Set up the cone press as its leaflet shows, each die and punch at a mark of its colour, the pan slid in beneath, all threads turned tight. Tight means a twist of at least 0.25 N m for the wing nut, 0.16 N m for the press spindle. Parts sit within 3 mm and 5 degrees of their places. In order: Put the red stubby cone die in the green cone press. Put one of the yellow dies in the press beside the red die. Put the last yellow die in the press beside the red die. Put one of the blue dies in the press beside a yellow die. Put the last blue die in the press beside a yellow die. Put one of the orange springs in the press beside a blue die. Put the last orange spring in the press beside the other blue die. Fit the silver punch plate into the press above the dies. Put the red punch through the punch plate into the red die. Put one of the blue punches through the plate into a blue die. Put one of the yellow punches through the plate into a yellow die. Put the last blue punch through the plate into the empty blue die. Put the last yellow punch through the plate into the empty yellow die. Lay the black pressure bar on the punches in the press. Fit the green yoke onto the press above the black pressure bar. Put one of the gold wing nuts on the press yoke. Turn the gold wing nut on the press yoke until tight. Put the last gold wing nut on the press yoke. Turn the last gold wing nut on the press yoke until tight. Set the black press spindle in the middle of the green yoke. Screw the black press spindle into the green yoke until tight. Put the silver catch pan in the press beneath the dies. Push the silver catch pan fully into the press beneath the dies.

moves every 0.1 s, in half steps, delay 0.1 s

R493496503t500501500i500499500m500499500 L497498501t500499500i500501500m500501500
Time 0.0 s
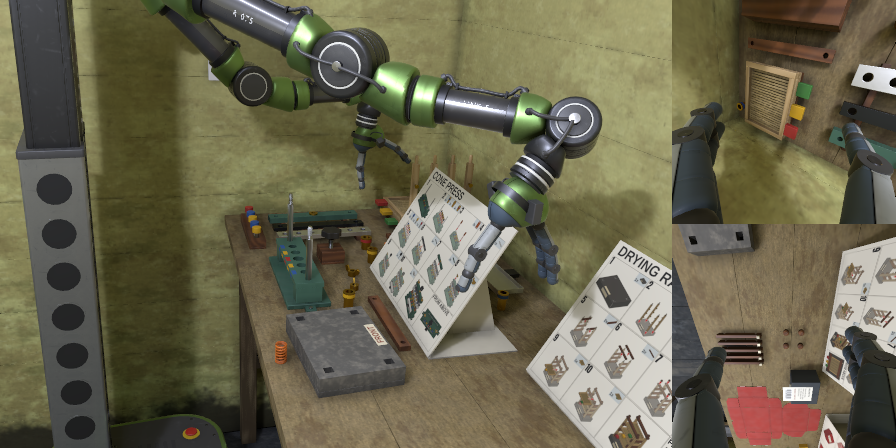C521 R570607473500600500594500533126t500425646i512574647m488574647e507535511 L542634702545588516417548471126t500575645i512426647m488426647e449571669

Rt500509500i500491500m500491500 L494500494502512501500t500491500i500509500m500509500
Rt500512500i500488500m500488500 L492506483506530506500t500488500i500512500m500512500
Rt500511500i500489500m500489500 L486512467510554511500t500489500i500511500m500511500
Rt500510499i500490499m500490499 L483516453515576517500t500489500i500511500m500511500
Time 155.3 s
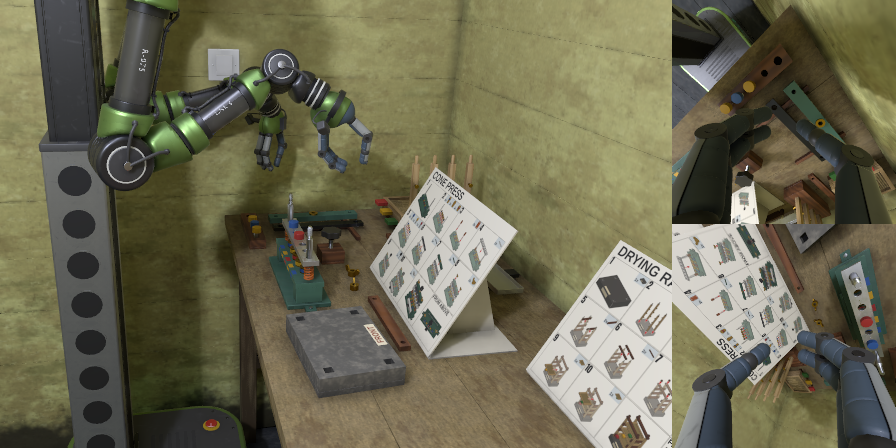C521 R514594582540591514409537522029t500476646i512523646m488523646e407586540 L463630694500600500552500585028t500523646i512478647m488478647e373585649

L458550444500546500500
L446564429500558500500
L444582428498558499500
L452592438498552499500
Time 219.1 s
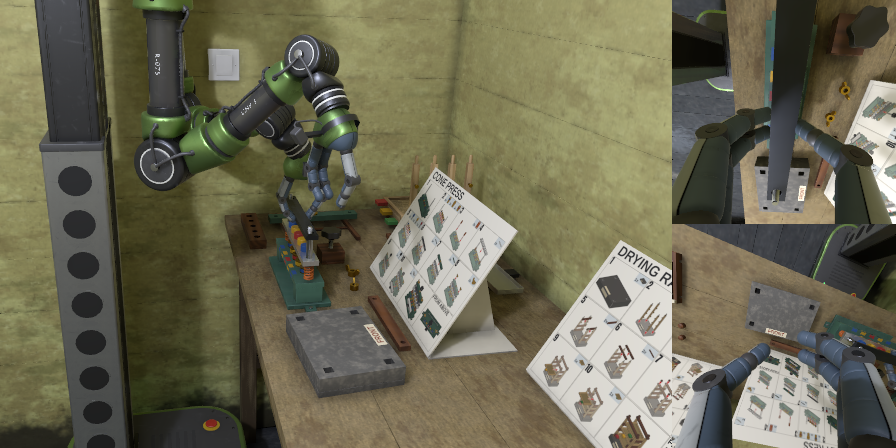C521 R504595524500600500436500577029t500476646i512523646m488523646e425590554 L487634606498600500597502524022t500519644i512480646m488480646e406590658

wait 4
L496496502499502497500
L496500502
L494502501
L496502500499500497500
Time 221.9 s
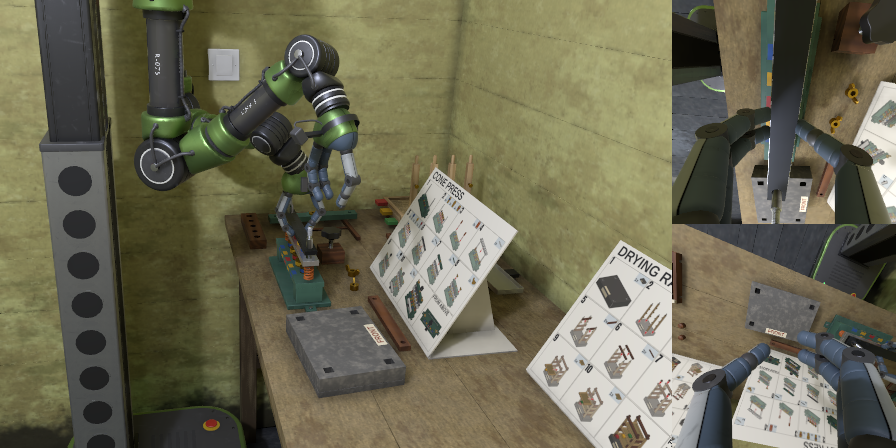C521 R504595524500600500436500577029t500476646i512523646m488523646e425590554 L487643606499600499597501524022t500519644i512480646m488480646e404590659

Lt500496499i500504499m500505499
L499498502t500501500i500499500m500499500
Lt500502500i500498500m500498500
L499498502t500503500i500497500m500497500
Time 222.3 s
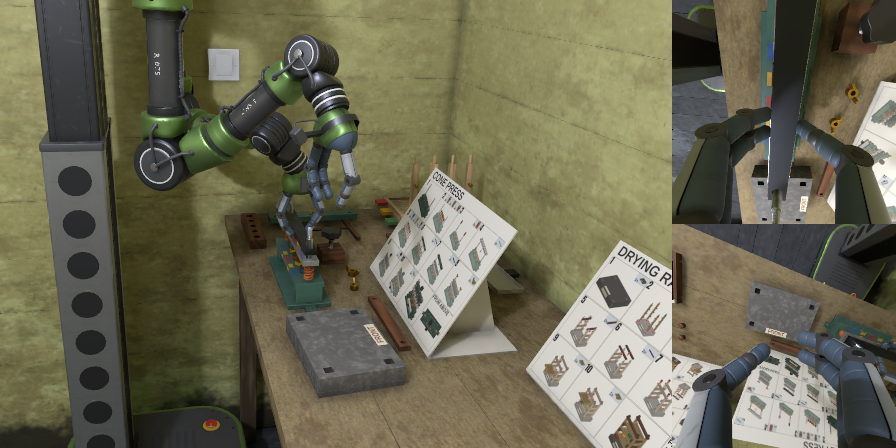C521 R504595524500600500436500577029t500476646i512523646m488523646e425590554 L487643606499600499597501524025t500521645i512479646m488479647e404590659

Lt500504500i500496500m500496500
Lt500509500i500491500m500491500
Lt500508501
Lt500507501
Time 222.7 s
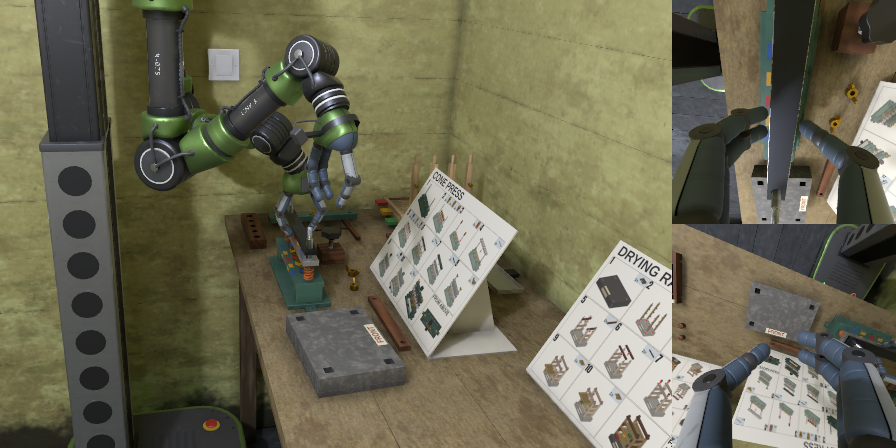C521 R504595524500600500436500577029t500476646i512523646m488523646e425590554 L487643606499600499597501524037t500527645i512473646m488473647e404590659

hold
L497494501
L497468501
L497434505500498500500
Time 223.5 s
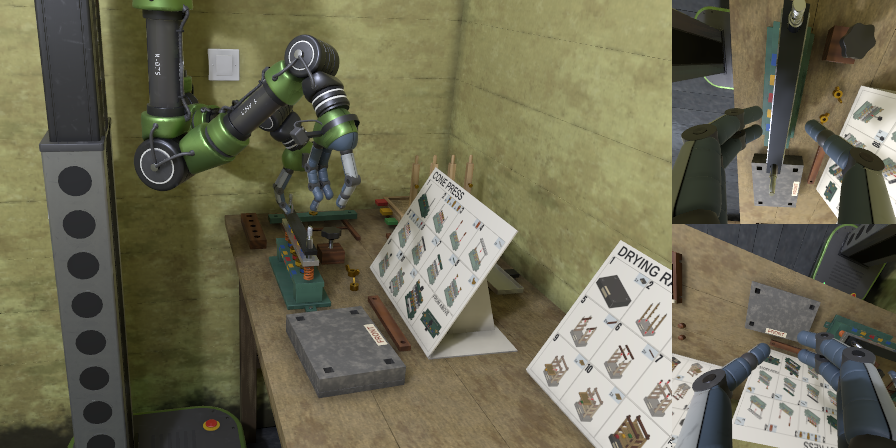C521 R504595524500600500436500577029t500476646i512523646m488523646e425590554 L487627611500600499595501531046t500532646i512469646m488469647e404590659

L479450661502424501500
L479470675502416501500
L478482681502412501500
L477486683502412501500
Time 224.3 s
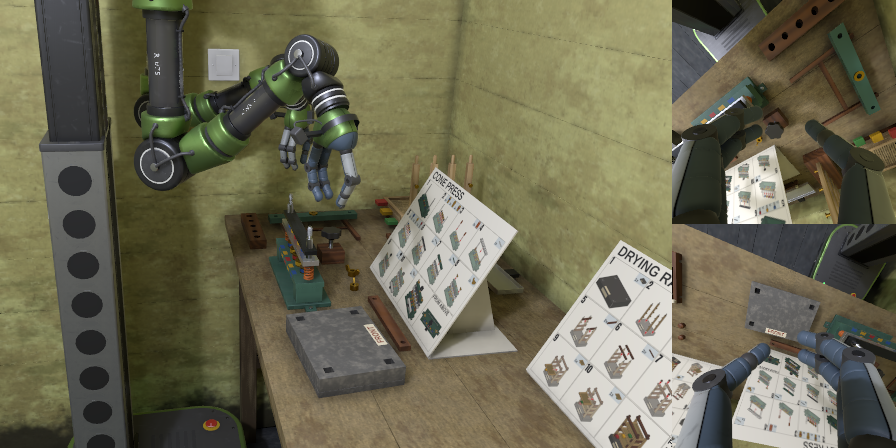C521 R504595524500600500436500577029t500476646i512523646m488523646e425590554 L482617662500600498539502592046t500532646i512469646m488469647e395590662

L479546672503416499500
L481574662504422500500
L482606638503434502500
L486632613503446502500
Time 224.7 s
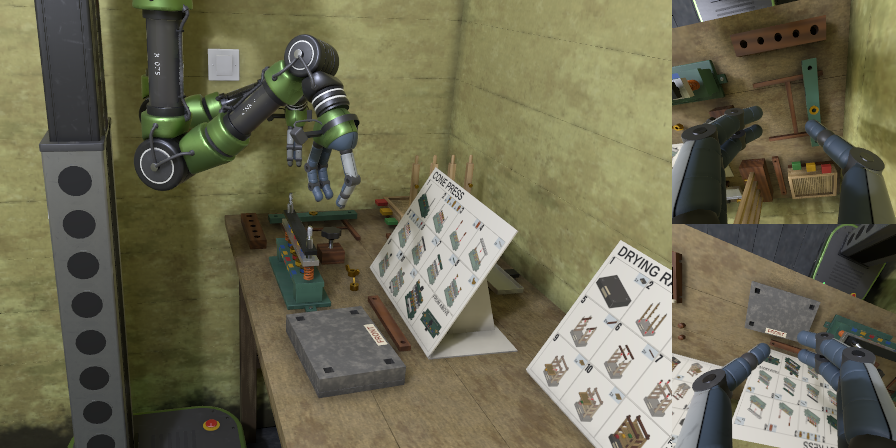C521 R504595524500600500436500577029t500476646i512523646m488523646e425590554 L479624688500600499496501600046t500532646i512469646m488469647e396590659

L487654582503462499500
L490664556503474499500
L492648531
L494622513
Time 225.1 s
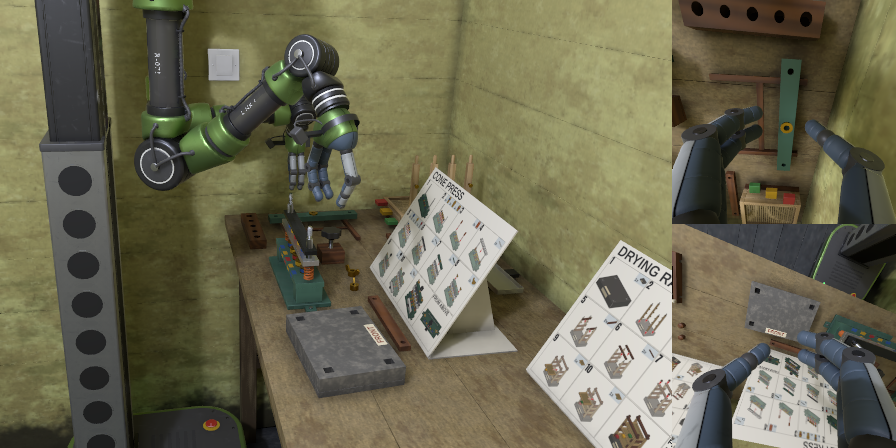C521 R504595524500600500436500577029t500476646i512523646m488523646e425590554 L478647701500600499476501597046t500532646i512469646m488469647e400590659

L495580504501496498500
hold
hold
L497506501
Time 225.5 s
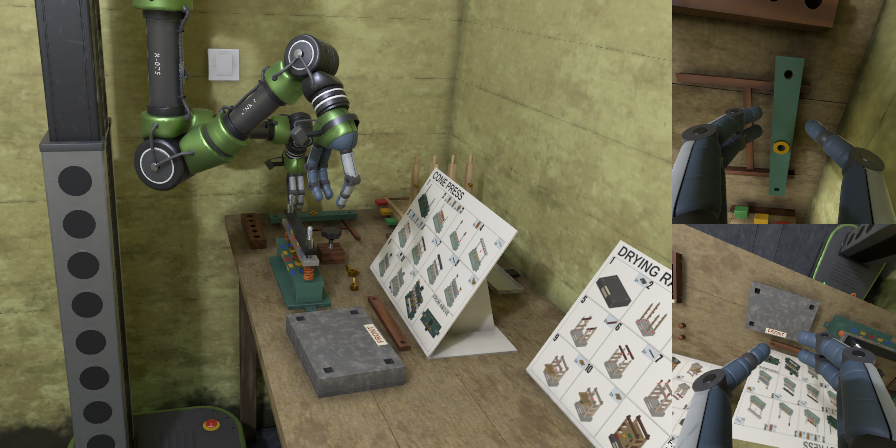C521 R504595524500600500436500577029t500476646i512523646m488523646e425590554 L478660702500600500473500596046t500532646i512469646m488469647e401590659

hold
hold
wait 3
L518504505
L538512511
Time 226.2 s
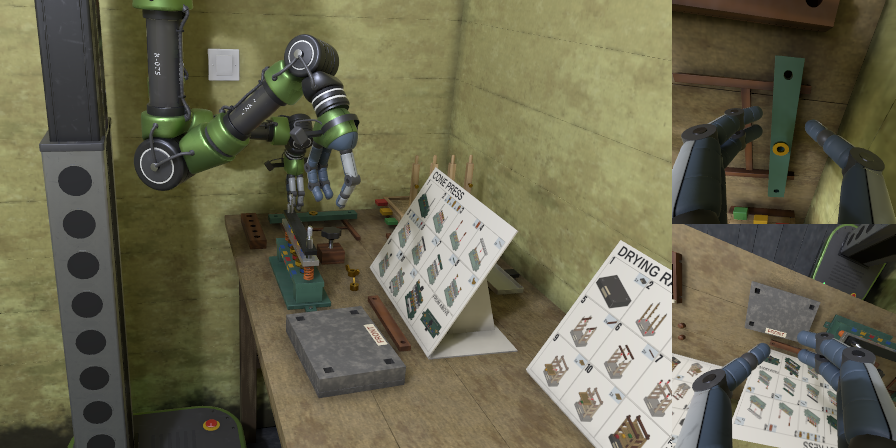C521 R504595524500600500436500577029t500476646i512523646m488523646e425590554 L478660702500600500473500596046t500532646i512469646m488469647e401590660

L558518516
L568520520502500501500
L565526521
L557530518
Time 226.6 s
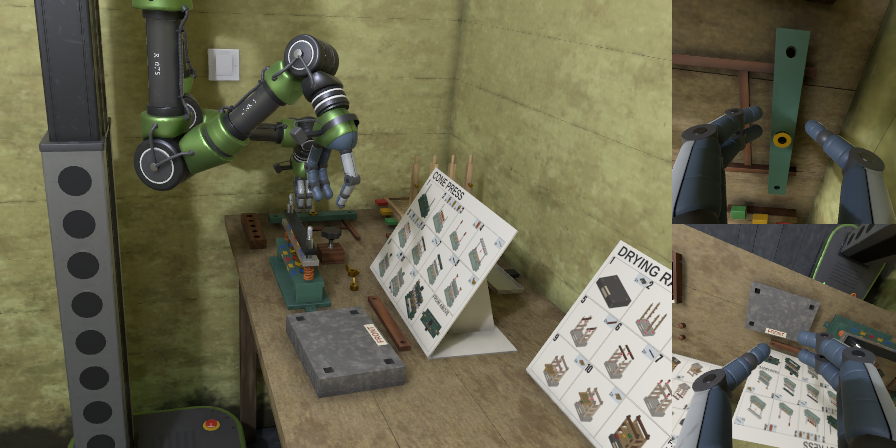C521 R504595524500600500436500577029t500476646i512523646m488523646e425590554 L486663705500600500473500596046t500532646i512469646m488469647e412590663

L537538512
L520540506
L506532502
hold
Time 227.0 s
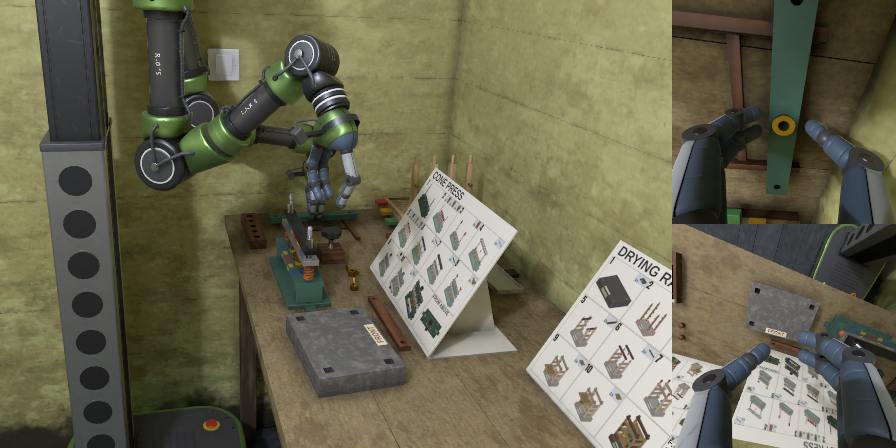C521 R504595524500600500436500577029t500476646i512523646m488523646e425590554 L493668707500600500473500596046t500532646i512469646m488469647e418589665

hold
hold
hold
Lt500496500i500504500m500504500
Lt500488500i500511500m500512500
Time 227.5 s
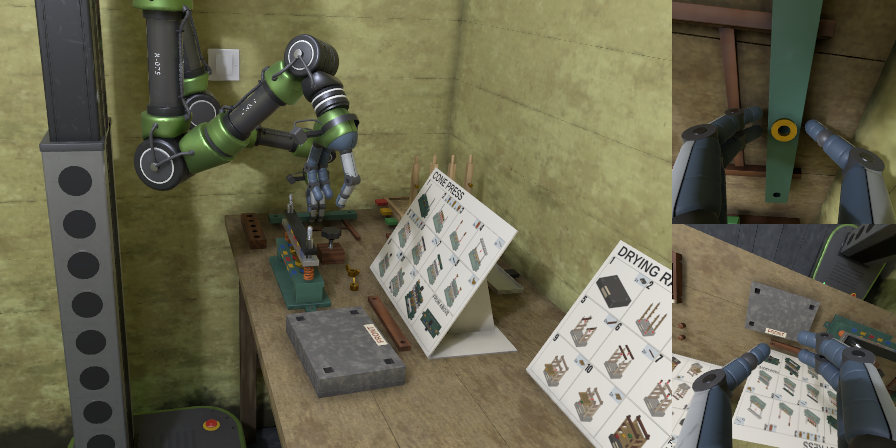C521 R504595524500600500436500577029t500476646i512523646m488523646e425590554 L493671707500600500473500596046t500532646i512469646m488469647e419589665

Lt500488500i500512500m500512500
Lt500489500i500512500m500511500
Lt500495498i500502499m500503499
Lt500486494i500508497m500509496
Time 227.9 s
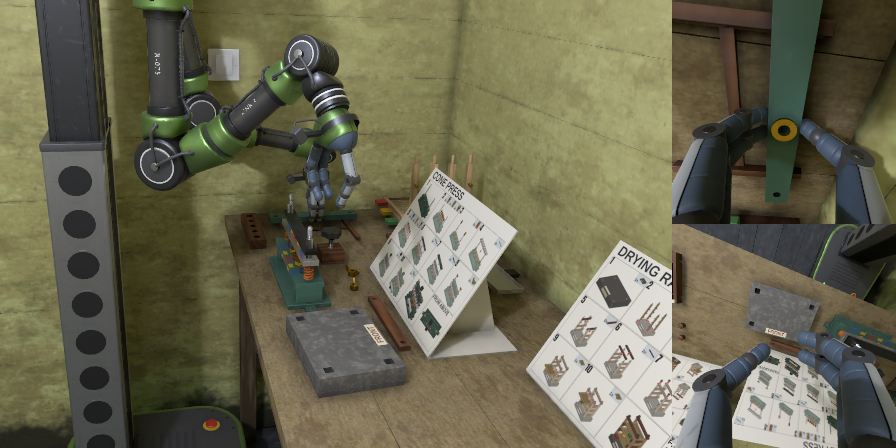C521 R504595524500600500436500577029t500476646i512523646m488523646e425590554 L493671707500600500473500596030t500524647i512477647m488477648e419589665

Lt500478489i500515493m500516493
Lt500478490i500516494m500517494
Lt500477491i500518494m500519494
hold
hold
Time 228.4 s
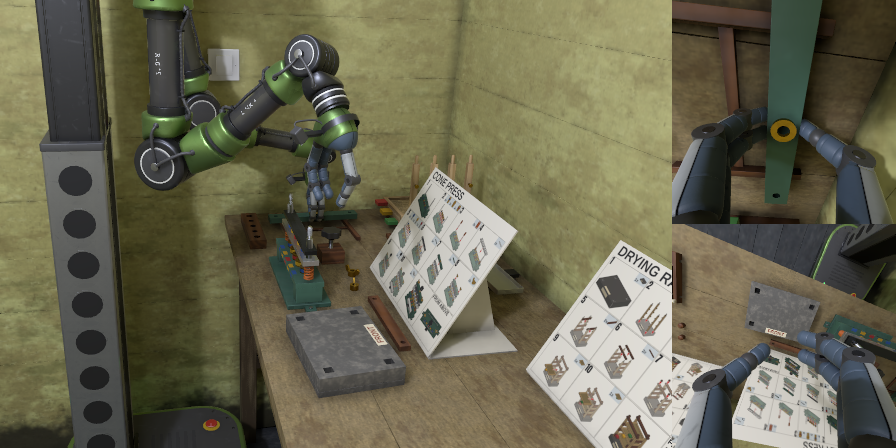C521 R504594524500600500436500577029t500476646i512523646m488523646e425590554 L493671707500600500473500596028t500523645i512477646m488477646e419589665

hold
hold
L499496497
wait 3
L498464499
L499432494500502500500
L499396473500512500500
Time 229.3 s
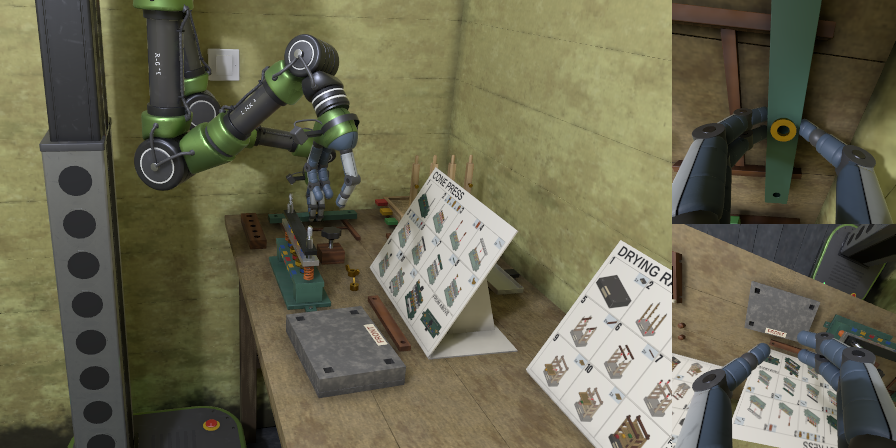C521 R504595525500600500436500577029t500476646i512523646m488523646e425590554 L493670707500600500473500596028t500522645i512477646m488477647e419589665

L495378445500524500500
L492374406500542500500
L490384376500556500500
L490398358497564501500
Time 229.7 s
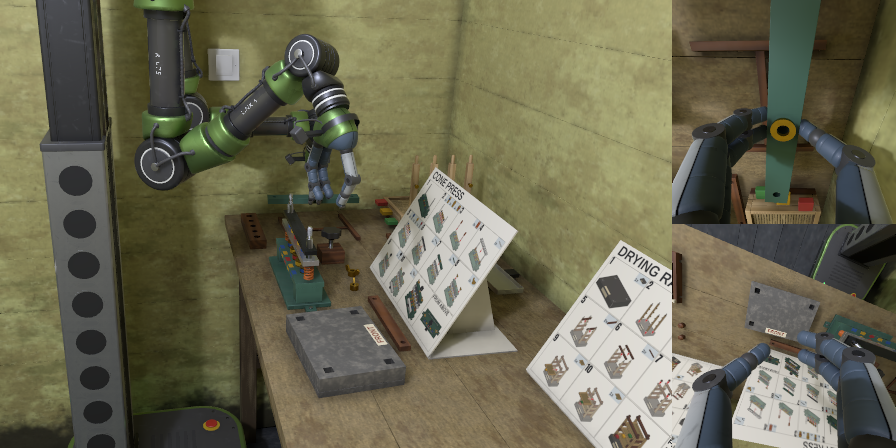C521 R504594525500600500436500577029t500476646i512523646m488523646e425590554 L492650695500600500491500600028t500522645i512477646m488477647e409590661

L490408350497568501500
L489414348497570501500
L490416346497570501500
L489418345497572501500
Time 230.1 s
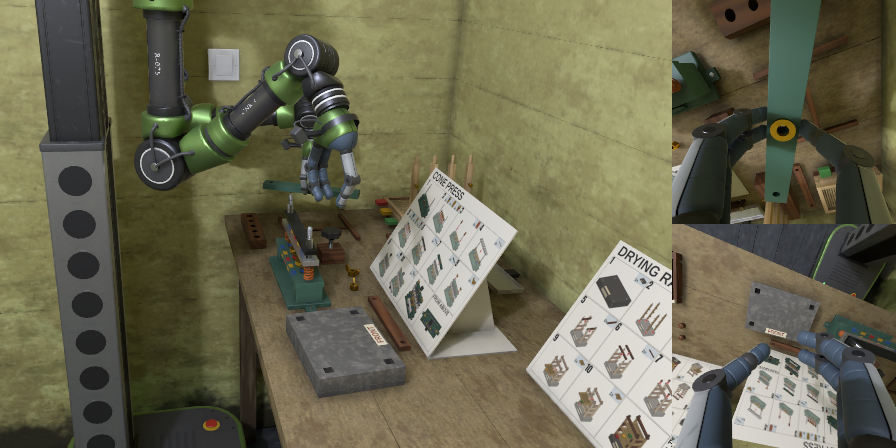C521 R504595524500600500436500577029t500476646i512523646m488523646e425590554 L491639675499600500523500597028t500522645i512477646m488477647e402590660

L489418345497572501500
L489418345497572501500
L489416345497570501500
L490416343497570501500
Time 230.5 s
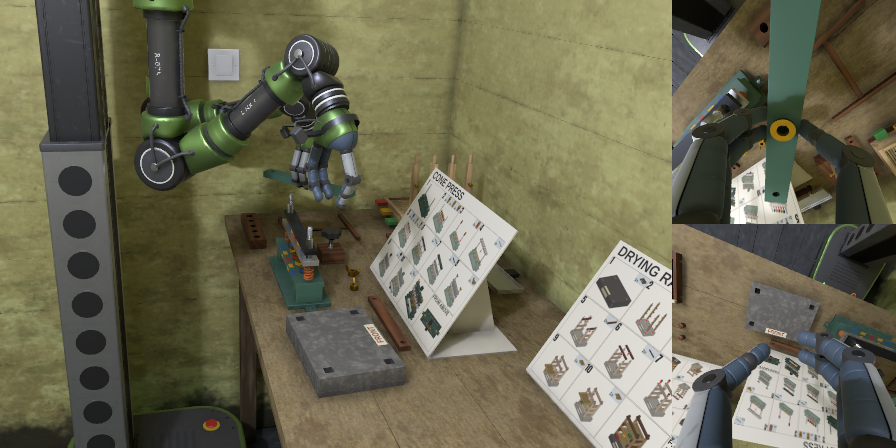C521 R504595524500600500436500577029t500476646i512523646m488523646e425590554 L490627651499600500557500582028t500522645i512477646m488477647e399590661

L490416343497570501500
L490418343497572501500
L489424345497572501500
L489460352497568501500
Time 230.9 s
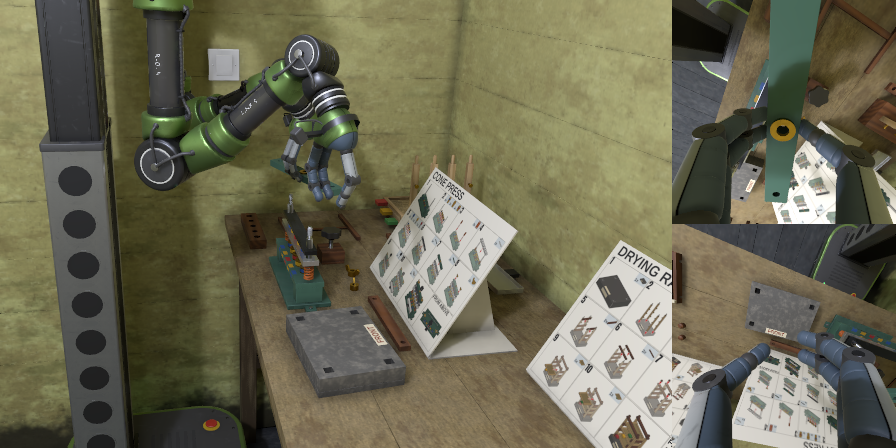C521 R504595524500600500436500577029t500476646i512523646m488523646e425590554 L488615627499600500584501555028t500522645i512477646m488477647e404590659

L492502366497560501500
L493542405497544501500t500479491i500519493m500520492
L495560445
L496548476497512501500
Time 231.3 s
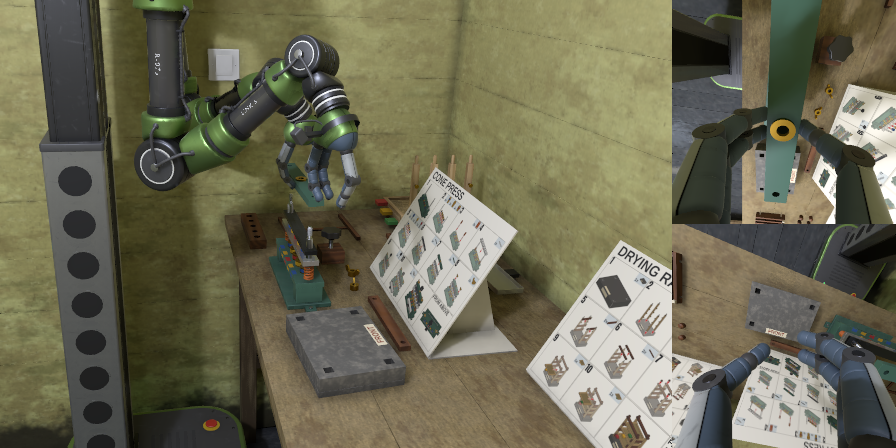C521 R504595524500600500436500577029t500476646i512523646m488523646e425590554 L487617607498600501597502526028t500522645i512477646m488477647e409590655

L498528492
hold
hold
hold
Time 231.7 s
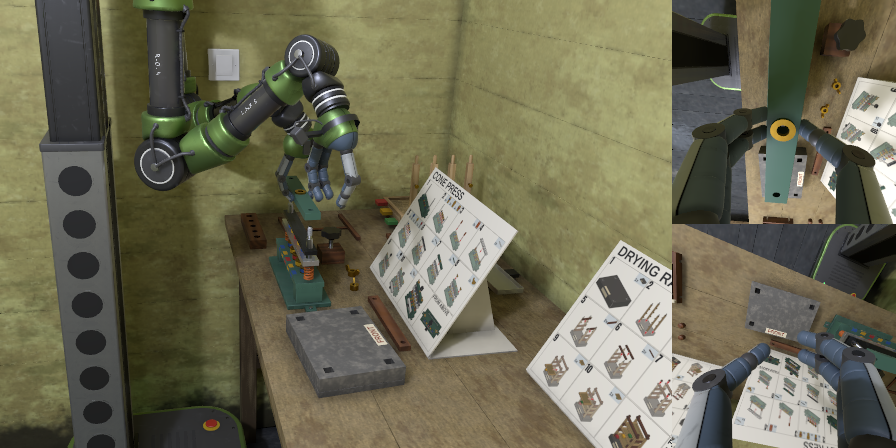C521 R504595524500600500436500577029t500476646i512523646m488523646e425590554 L487622606498600500597502524028t500522645i512477646m488477647e408590656

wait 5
L496494502
hold
hold
hold
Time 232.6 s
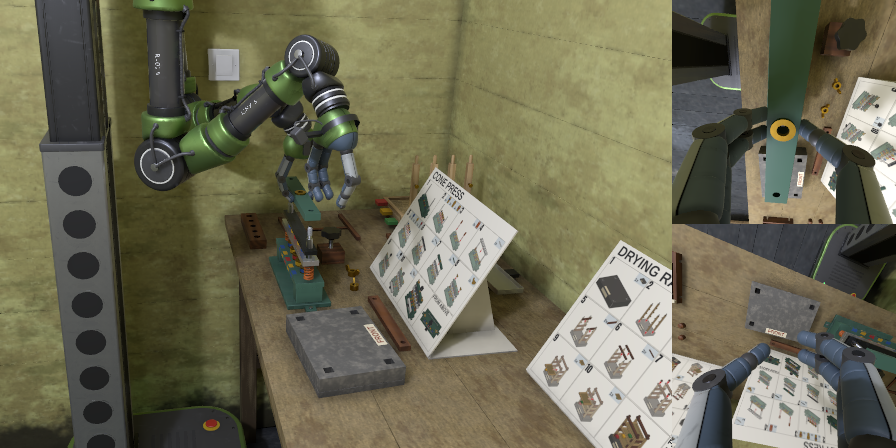C521 R504595524500600500436500577029t500476646i512523646m488523646e425590554 L487622606498600500597502524028t500522645i512477646m488477647e408590656

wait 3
L498496503
L498500503
L498504503t500479492
L498506503
L498506503
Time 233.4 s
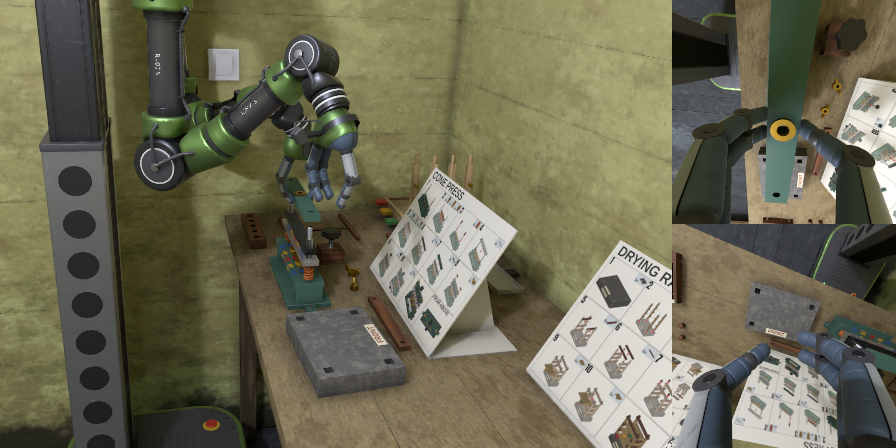C521 R504595524500600500436500577029t500476646i512523646m488523646e425590554 L487623606498600500597502524028t500522645i512477646m488477647e408590656

L498506503
L498506503
L498508503
hold
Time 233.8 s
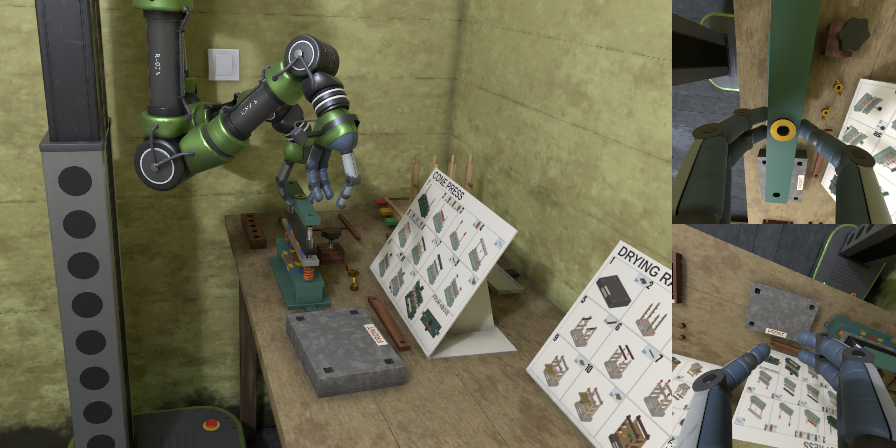C521 R504595524500600500436500577029t500476646i512523646m488523646e425590554 L487625607498600500597502524028t500522645i512477646m488477647e407590657

L497502501
hold
hold
hold
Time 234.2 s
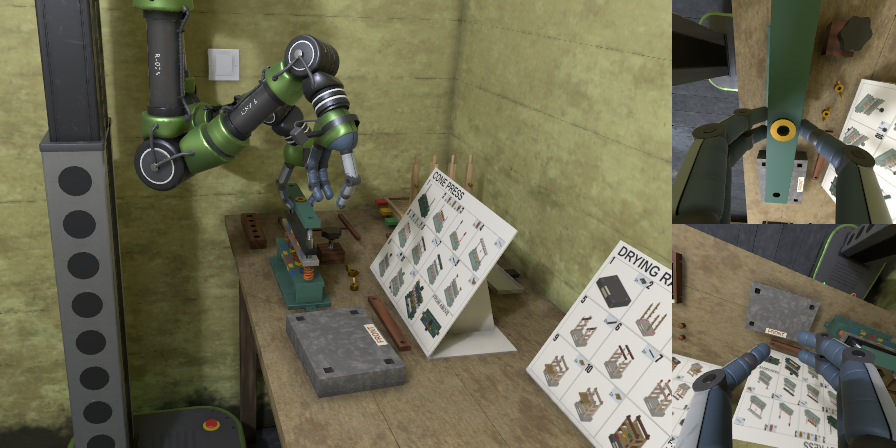C521 R504595524500600500436500577029t500476646i512523646m488523646e425590554 L487626607498600500597502524028t500522645i512477646m488477647e407590657

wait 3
L497492501498502499500
L496494500
L496496500499502497500
hold
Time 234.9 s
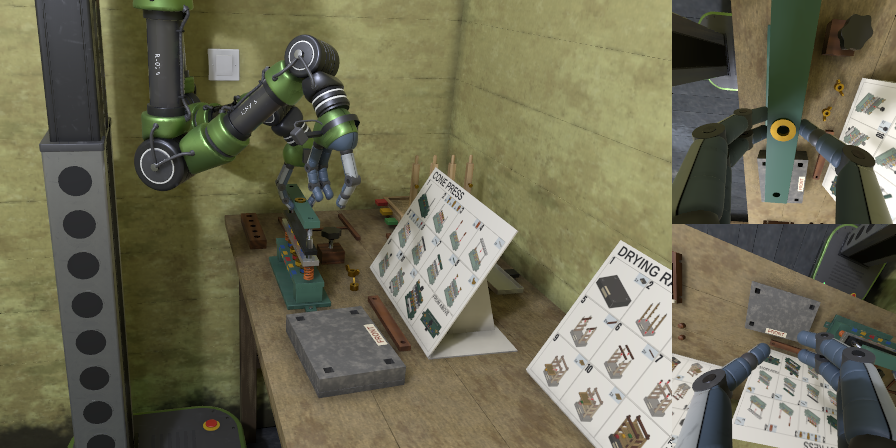C521 R504595524500600500436500577029t500476646i512523646m488523646e425590554 L487627607498600499597502524028t500522645i512477646m488477647e406590657

L497498501
L497498501
L497500501
L497500501
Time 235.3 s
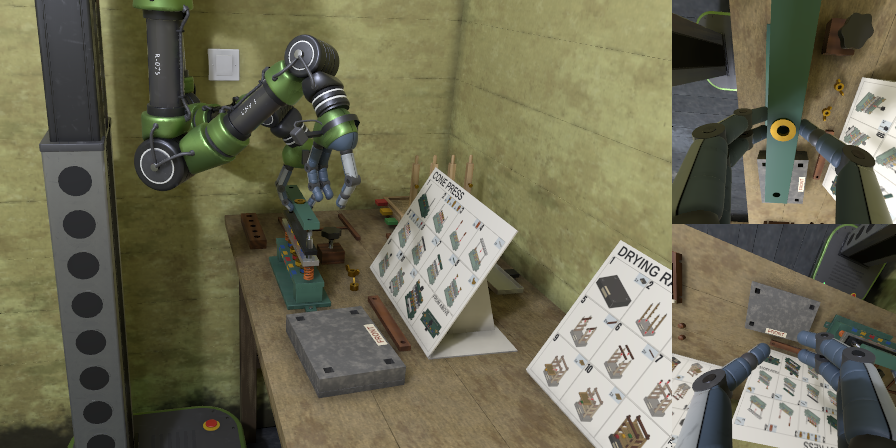C521 R504595524500600500436500577029t500476646i512523646m488523646e425590554 L487627606499600499597501523028t500522645i512477646m488477647e406590658

hold
hold
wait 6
L497502501
L497510501t500480493m500520492
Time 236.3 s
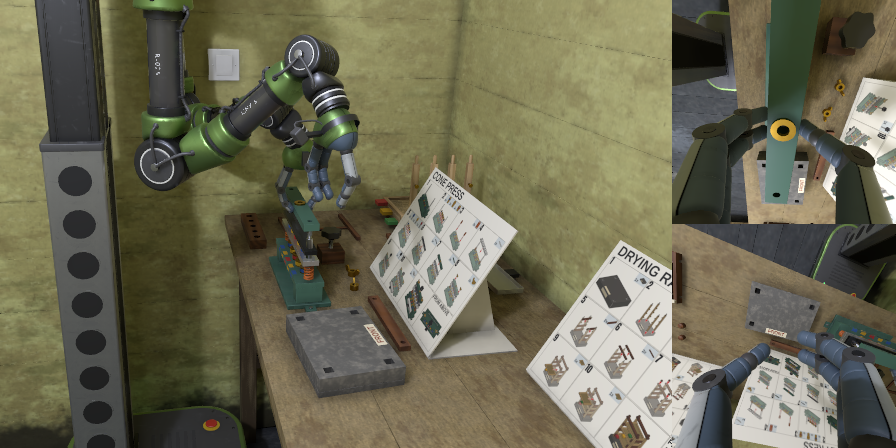C521 R504595524500600500436500577029t500476646i512523646m488523646e425590554 L487628606499600499597501523028t500522645i512477646m488477647e406590658

L497522501
L497530501
L497524501
hold
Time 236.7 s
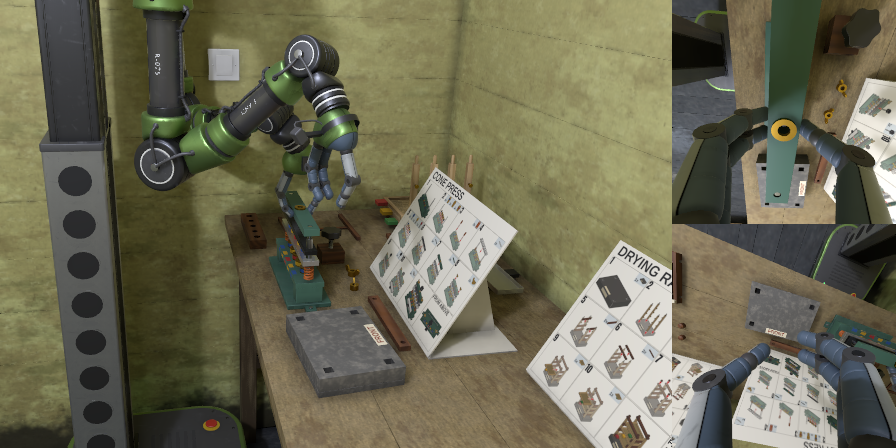C521 R504595524500600500436500577029t500476646i512523646m488523646e425590554 L487633606499600499597501523028t500523645i512478646m488478646e405590658

hold
hold
hold
L499500502t500489497i500509497m500510497
Lt500499500i500500501m500500501
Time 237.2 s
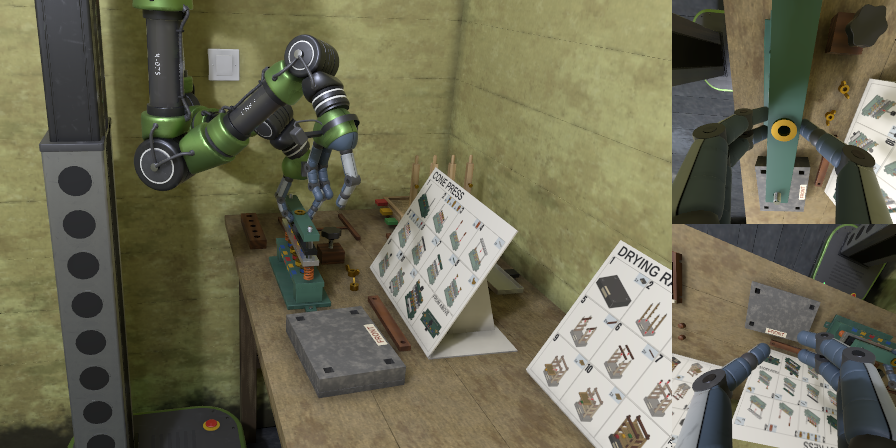C521 R504595524500600500436500577029t500476646i512523646m488523646e425590554 L487634606499600499597501523028t500523645i512478646m488478646e405590658

L497498501t500502500i500499500m500499500
Lt500503500i500498500m500498500
Lt500504500i500497499m500497499
Lt500508500i500492500m500492500
Li500493500m500493500
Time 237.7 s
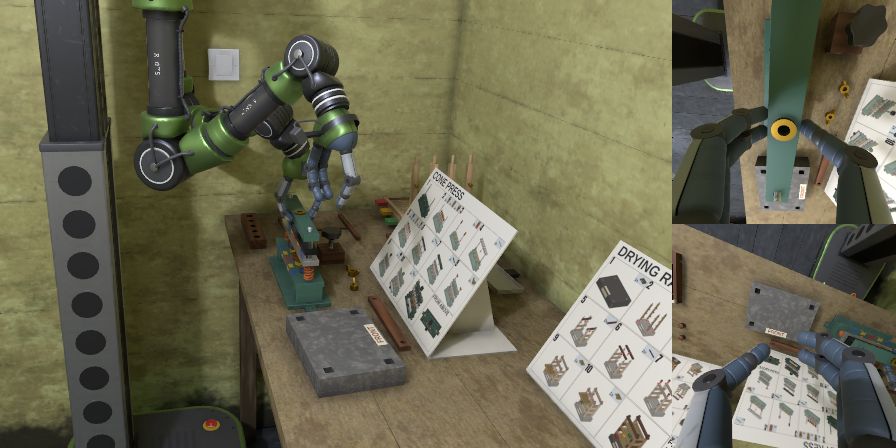C521 R504595524500600500436500577029t500476646i512523646m488523646e425590554 L487634606499600499597501523034t500526646i512475647m488475647e405590658

hold
hold
hold
L498486503
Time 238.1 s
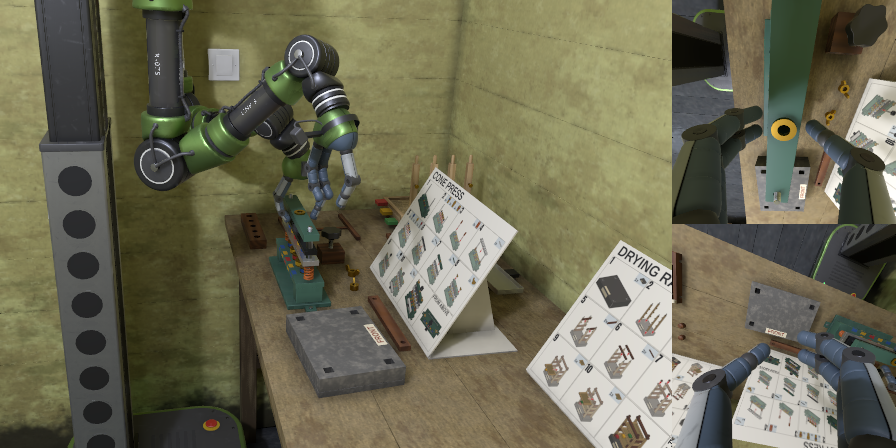C521 R504595524500600500436500577029t500476646i512523646m488523646e425590554 L487634606499600499597501523047t500533646i512468647m488468647e405590658

L499464502
L512442508500492500500
L536426514499482502500
L568440527499466502500
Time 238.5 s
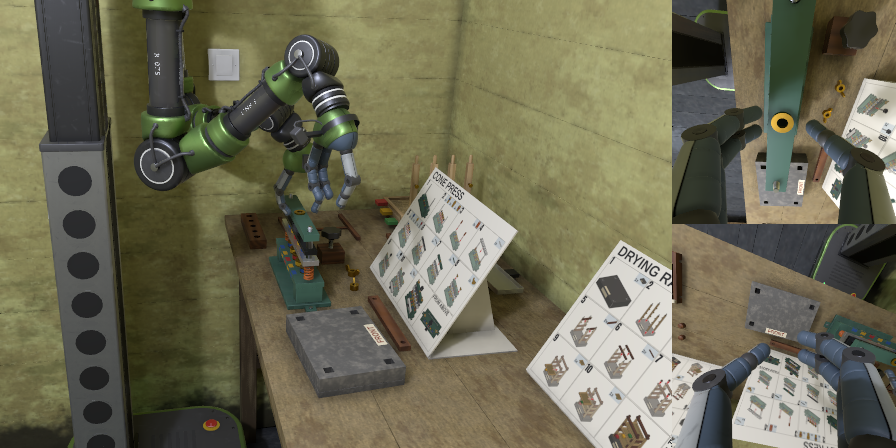C521 R504595524500600500436500577029t500476646i512523646m488523646e425590554 L488628607499600499597501525048t500533646i512468647m488468647e406590658

L603474540498452503500
L620520547500442504500
L623558549501440503500
L609590545499446502500
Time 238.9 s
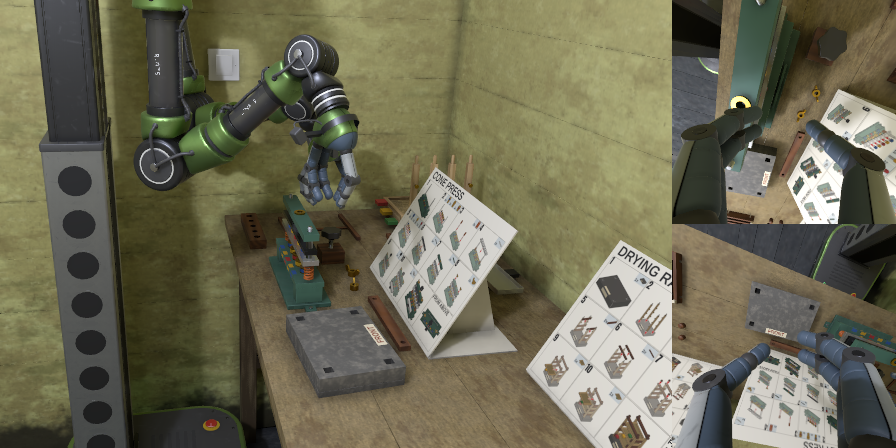C521 R504595524500600500436500577029t500476646i512523646m488523646e425590554 L505627613497600498586504552048t500533646i512468647m488468647e420588650

L589616539500456500500
L565634528500468500500
L540646519500478500500
L521638511
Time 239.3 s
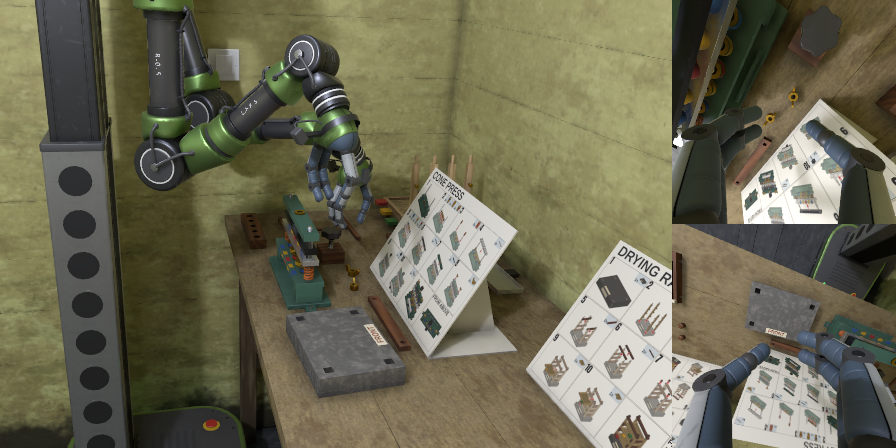C521 R504595524500600500436500577029t500476646i512523646m488523646e425590554 L517643618496600497574505567048t500533646i512468647m488468647e428586647

L508618505499494497500
L501586503
hold
L496522502
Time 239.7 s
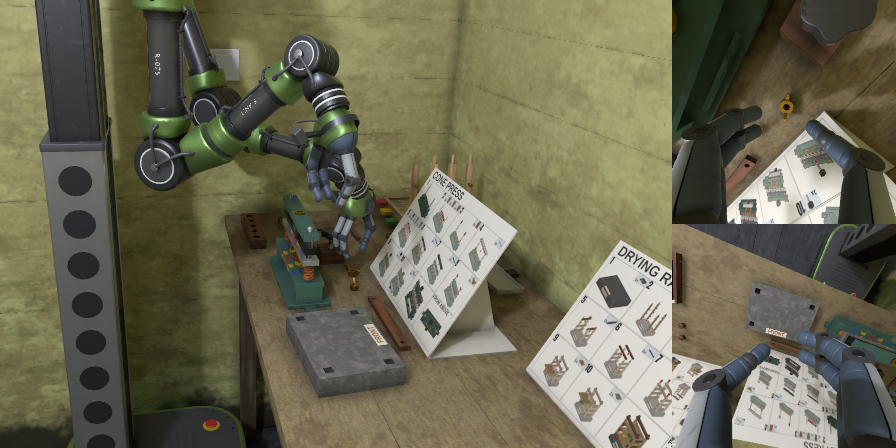C521 R504595524500600500436500577029t500476646i512523646m488523646e425590554 L520661619496600497571505570048t500533646i512468647m488468647e433584645

hold
L497502501
hold
hold
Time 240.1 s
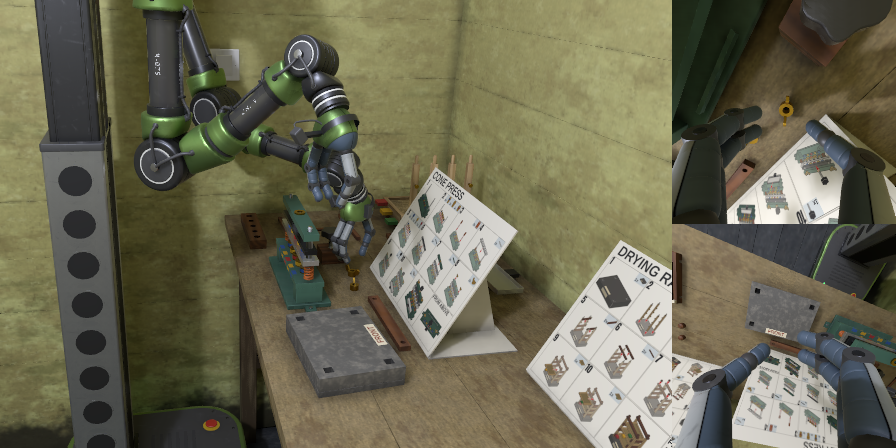C521 R504595524500600500436500577029t500476646i512523646m488523646e425590554 L519663619497600497571504570048t500533646i512468647m488468647e433584645

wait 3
L497522501t500495500i500505500m500505500
L496544502500502500500
L498560503t500495500i500505500m500505500
L499558502t500495500i500505500m500505500
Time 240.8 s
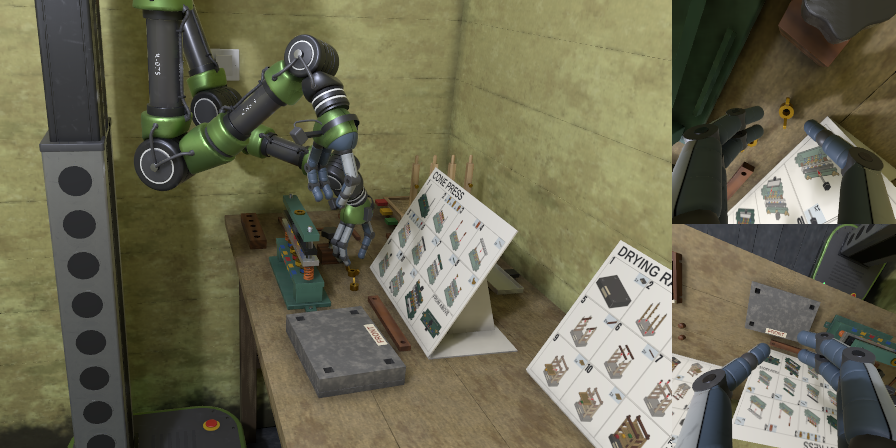C521 R504595524500600500436500577029t500476646i512523646m488523646e425590554 L519665619497600497571504570042t500530646i512471647m488471647e434584645

L499542502t500495500i500505500m500505500
L497524501500500500500t500495500i500505500m500505500
L497508501t500495500i500505500m500505500
Lt500495500i500505500m500505500
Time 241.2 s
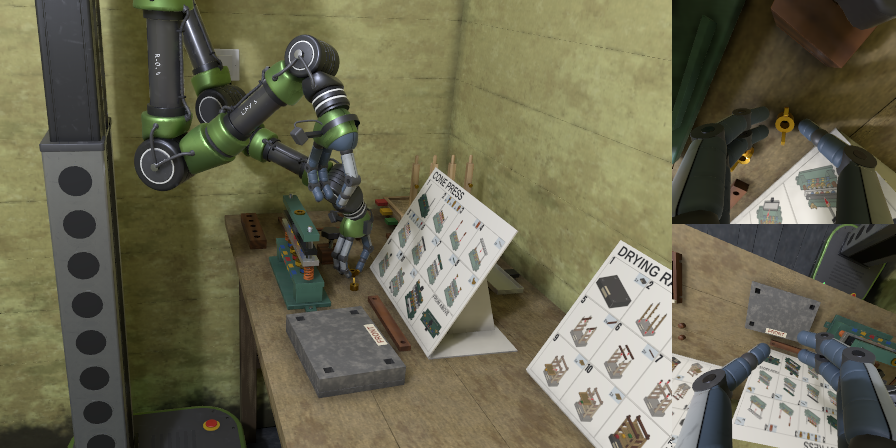C521 R504595524500600500436500577029t500476646i512523646m488523646e425590554 L520673619497600497572505569031t500524646i512476646m488477647e437582643

Lt500495500i500505500m500505500
Lt500495500i500505500m500505500
Lt500495500i500505500m500505500
Lt500495500i500505500m500505500
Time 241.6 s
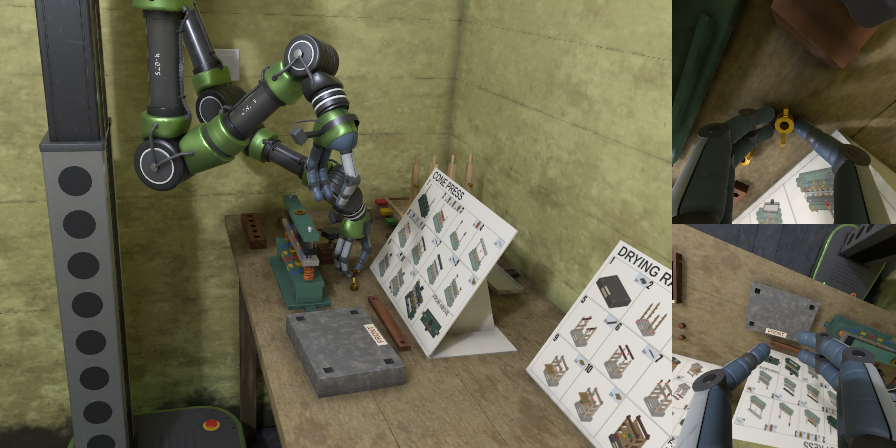C521 R504595524500600500436500577029t500476646i512523646m488523646e425590554 L519673619497600497572504569018t500518646i512483647m488483647e437582643

Lt500495500i500505500m500505500
Lt500499500i500501500m500502500
Lt500494497i500504498m500504498
Lt500488494i500509496m500509496
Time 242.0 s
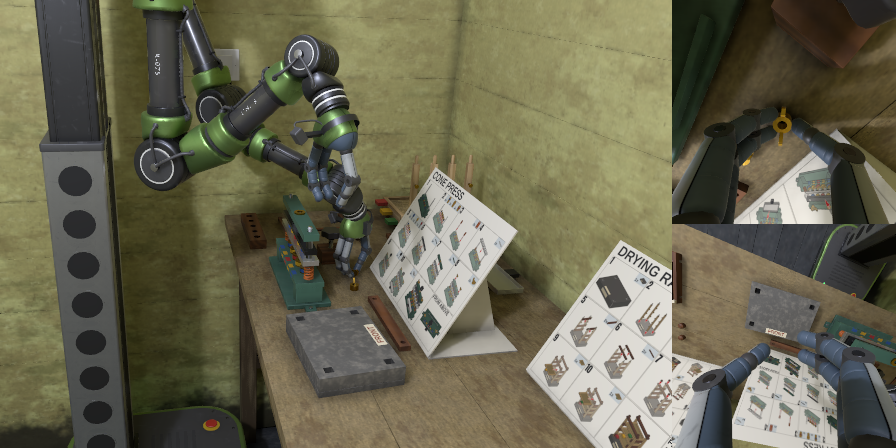C521 R504595524500600500436500577029t500476646i512523646m488523646e425590554 L519673619497600497572504569014t500516646i512485647m488485647e437582643

Lt500483492i500512495m500512495
Lt500485493
Lt500486494i500512495
Lm500512495
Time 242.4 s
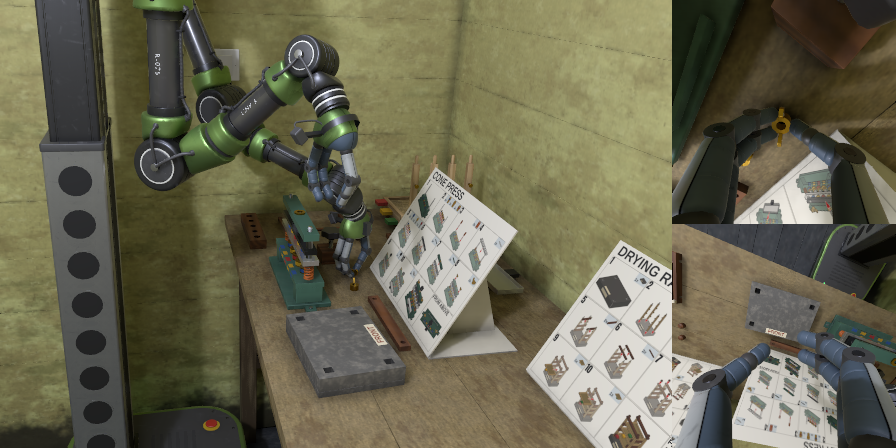C521 R504595524500600500436500577029t500476646i512523646m488523646e425590554 L519673619497600497572505569010t500514644i512486646m488486646e437582643

Rt500496500i500504500m500504500 L499492502
Rt500491500i500509500m500510500 L499466502
Rt500491500i500509500m500509500 L497430501
L493388503
